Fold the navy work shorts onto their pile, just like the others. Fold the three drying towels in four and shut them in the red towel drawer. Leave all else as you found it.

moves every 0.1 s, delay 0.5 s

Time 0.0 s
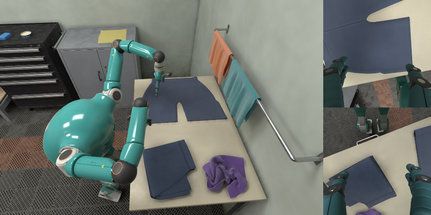C548 R480713389501600500521500598126t500425646i512574647m488574647e470666316 L499709482499600500479500402126t500575645i512426647m488426647e434654518

hold
B500501501
B499504502
B499508504
B498512506
B498515508
B497519510
B496522511
B496526513
B495528515
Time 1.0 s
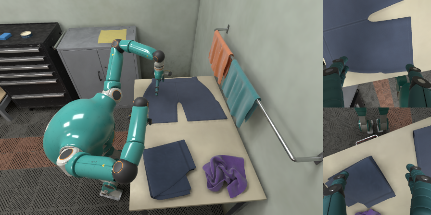C548 R481713393501600500520499598126t500425646i512574647m488574647e471666320 L498709486499600501480500402126t500575645i512426647m488426647e432654521

B495531516
B495533517
B494535518
B494537519
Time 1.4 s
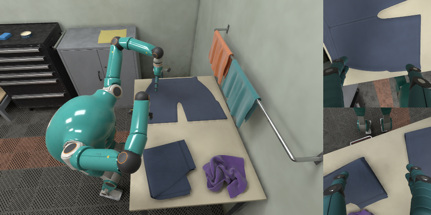C548 R481713403501600500518500598126t500425646i512574647m488574647e474666332 L496709497499600500483500401126t500575645i512426647m488426647e429654532

B494538519
B493538520
B493539520
B493539520
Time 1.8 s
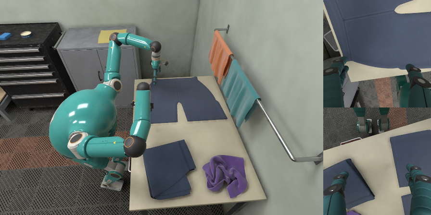C548 R482713422501600500513500599126t500425646i512574647m488574647e478666351 L492709516499600500488500401126t500575645i512426647m488426647e423654548

B494539520
B494538520
B494536519
B494534518
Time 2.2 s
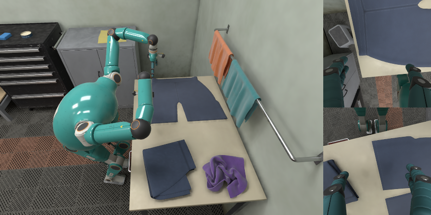C548 R481713444501600500507500600126t500425646i512574647m488574647e481666373 L486709539499600500494500400126t500575645i512426647m488426647e415654567

B494533517
B495531516
B495528515
B496525513
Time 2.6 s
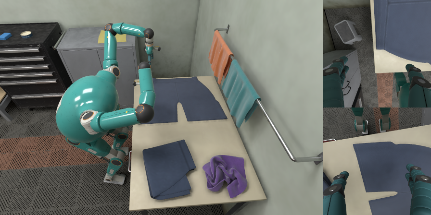C548 R479713466501600500501500600126t500425646i512574647m488574647e484666395 L478709561499600500500500400126t500575645i512426647m488426647e406654585

B496522511
B497519510
B498515508
B499512506
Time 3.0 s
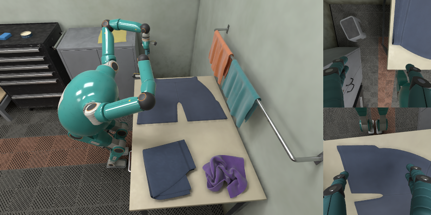C548 R476713485501600500496500600126t500425646i512574647m488574647e484666413 L471709580499600500505500400126t500575645i512426647m488426647e397654599

B499508504
hold
hold
hold
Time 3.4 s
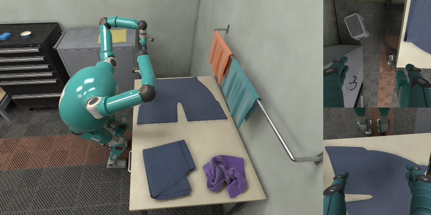C548 R474713498501600500492500600126t500425646i512574647m488574647e485666424 L465709593499600500508500400126t500575645i512426647m488426647e392654607

hold
hold
hold
hold
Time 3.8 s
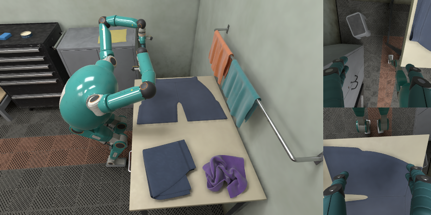C548 R473713500501600500492500600126t500425646i512574647m488574647e485666427 L464709595499600500509500400126t500575645i512426647m488426647e391654609

hold
B506499507
B518498522
B533498539
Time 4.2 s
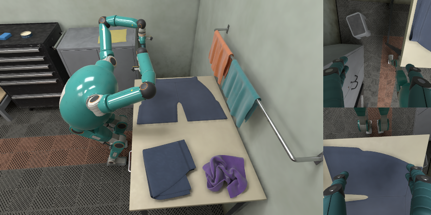C548 R473713500501600500492500600126t500425646i512574647m488574647e485666427 L464709595499600500509500400126t500575645i512426647m488426647e391654609

B545497553
B551497560
B550497559
B542498550
B528498535
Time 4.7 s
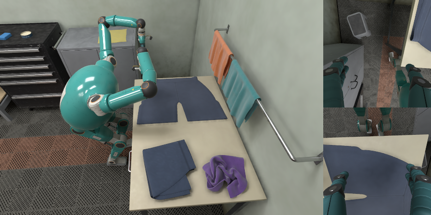C548 R477712504501600501488500599126t500425646i512574647m488574647e495666433 L463709598500600500513500401126t500575645i512426647m488426647e390654610

B513499516
hold
hold
hold
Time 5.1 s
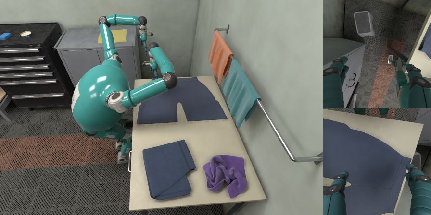C548 R494713521500600501471500596126t500425646i512574647m488574647e523666455 L465709612499600500530500405126t500575645i512426647m488426647e390654611

hold
hold
hold
hold
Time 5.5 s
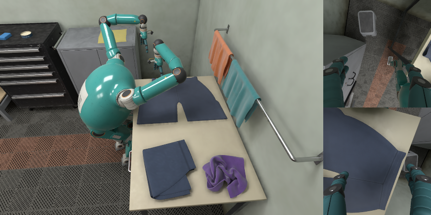C548 R498713526500600500467500594126t500425646i512574647m488574647e527666459 L464709616499600500534500406126t500575645i512426647m488426647e390654611

Le500505504
Le500515513
Le502522519
Le503524520
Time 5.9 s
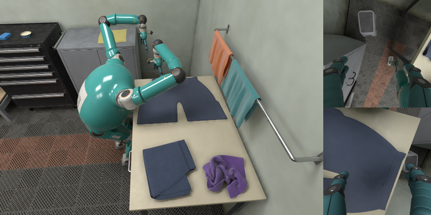C548 R497713526500600501467500594126t500425646i512574647m488574647e527666458 L464709615499600500534500406126t500575645i512426647m488426647e390654611

Le504524518
L499500500e505522515
Le505519513
Le506517511
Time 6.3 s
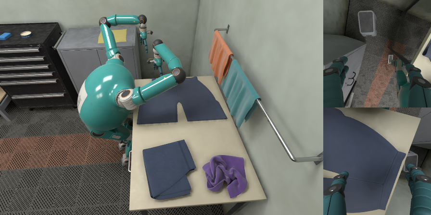C548 R497713526501600501467500594126t500425646i512574647m488574647e527666458 L464709615499600500534500406126t500575645i512426647m488426647e390659616

Le506514509
Le505513508
Le504510506
Le504509505
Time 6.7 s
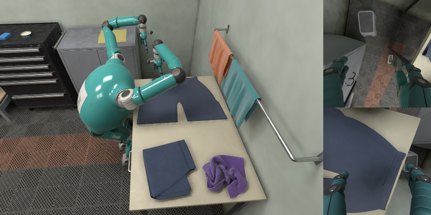C548 R497713526500600501467500594126t500425646i512574647m488574647e527666459 L464709615500600500534500406126t500575645i512426647m488426647e392668622

hold
Le503507504
L500500501
Le503505503
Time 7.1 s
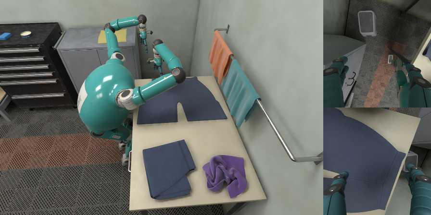C548 R497713526500600501467500594126t500425646i512574647m488574647e527667459 L464709615499600500534500406126t500575645i512426647m488426647e394673625

hold
Le503506503
hold
Le501504502
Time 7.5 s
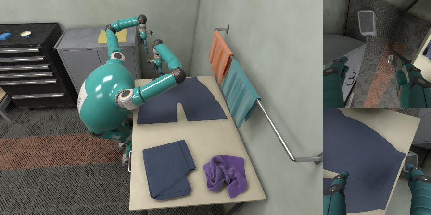C548 R497713526501600501467500594126t500425646i512574647m488574647e527667459 L464709615500600500534500406126t500575645i512426647m488426647e395676627

Rt500502500i500498500m500498500 L500501500t500497500i500503500m500503500
R507501494500500499500t500511500i500489500m500489500 L507501495t500489500i500511500m500511500
R516501487500501497500t500512500i500488500m500488500 L516501490500500499500t500488500i500512500m500512500
R527502478501502495500t500510499i500489499m500489499 L527501483500501498500t500490500i500511500m500511500
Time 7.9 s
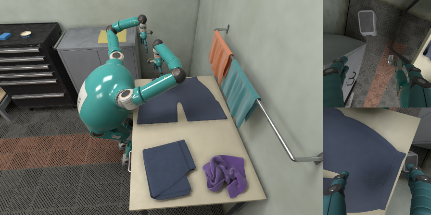C548 R497713526500600501467500594126t500425646i512574647m488574647e527667459 L464709616499600500534500406126t500575645i512426647m488426647e396678628

R534503472501502494500t500507499i500490499m500490499 L534503478500501498500t500493500i500511500m500511500
R537504470501502493500t500506500i500489500m500489500 L538504476500501497500t500494500i500511500m500511500e537494502
R538505470501502493500t500506500i500488500m500488500 L539505476t500494500i500511500m500511500e537490499
R538505470501502492500t500506500i500487500m500487500 L539505476500501497500t500494500i500511500m500511500
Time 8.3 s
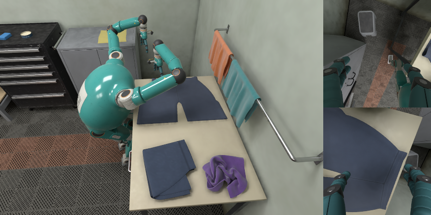C548 R501713524502600501467500594113t500434646i512564647m488564647e528667455 L467709614500600500534500406112t500565646i512436647m488436647e400678629

R538506471501502492500t500508500i500488500m500488500e498506465 L539506476500501497500t500493500i500511500m500511500
R538507472501502493500t500508500i500488500m500488500e496505465 L539507477500501497500t500492500i500511500m500511500
R539507472500502493500t500509500i500488500m500488500 L539508477500501497500t500491500i500512500m500512500
R539508473500502492500t500509500i500488500m500488500 L539508477500501497500t500491500i500512500m500512500
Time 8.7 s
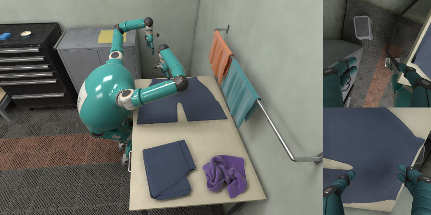C548 R518715510513599502471502596088t500444646i512549647m488549647e530670439 L485711603503600500532499405088t500556646i512450647m488450647e415676630

R538508474501502492500t500509500i500495500m500495500 L539509478500501497500t500491500i500506500m500506500
R538508474501502493500t500510500i500495500m500495500 L540509478501501496500t500491500i500506500m500506500
R539508474501502493500t500512500 L539509478t500489500
R540509475501502492500t500501500i500498500m500498500 L539510478500501497500t500499499i500502499m500502499
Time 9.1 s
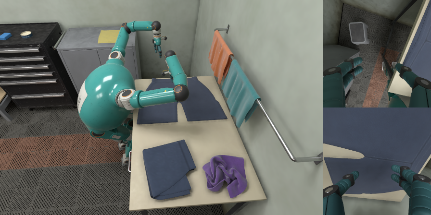C548 R533717499523597503473503596067t500452646i512536647m488536647e529673424 L500714594507600501531498405068t500548646i512462647m488462647e432673627

R539509476501502492500t500507499i500493499m500493499 L540510478500501496500t500492498i500508498m500508498
R539510477502504493500t500505500i500499500m500499500e491504480 L540510478501503496500t500494500i500501500m500501500
R540510476504506494500t500508499i500495499m500495499e491504482 L540511478501505497500t500491498i500505499m500505499
R540511477505507495500t500502500i500503500m500503500 L540513478501507497500t500500501i500497501m500497501
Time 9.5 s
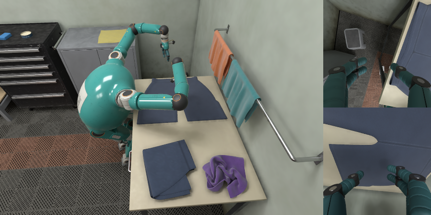C548 R550721487533594503477505597048t500464646i512529647m488529647e526677412 L517718584510599501529498404049t500536646i512470647m488470647e448674622

R540513477505507495500 L540514479502508496500t500500501
R540513478504507495500 L540515479502508496500t500501501
R540513479504507495500 L540516479502508496500i500499500m500499500
R541515479505508495500 L541518479502508496500
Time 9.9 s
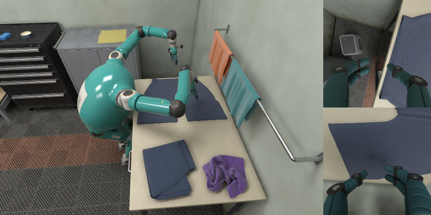C548 R570725476543590504484503599036t500472645i512525646m488525646e522680403 L537723574515599502524498403036t500528645i512475646m488475646e463675614

R540516479505508495500 L541518480502508496500
R538516481504507495500 L538517481502508497500
R534514484504506495500 L534516483501507497500
R527511487503505496500 L527513487501505497500
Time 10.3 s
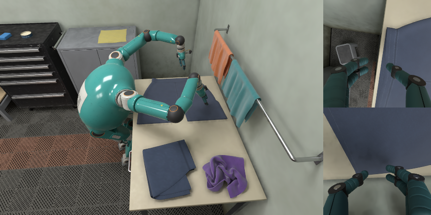C548 R585730467549587505493498600040t500471645i512528646m488528646e521684399 L552729566519598502513500401040t500529646i512472647m488472647e477679602

R520508490502503497500 L520510491501504497500
R511505495 L512505495
R504502499501501499500 L504502498
hold
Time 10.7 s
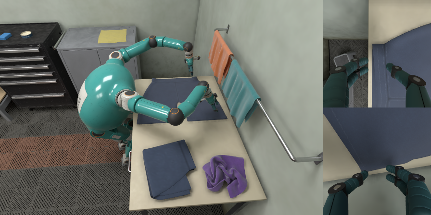C548 R603738458555583505505491600040t500471645i512528646m488528646e522688399 L570737557524597502501502400039t500529646i512472647m488472647e487685588

R499500500500500500500
L500500500
R500500500
R504500500 L502501500
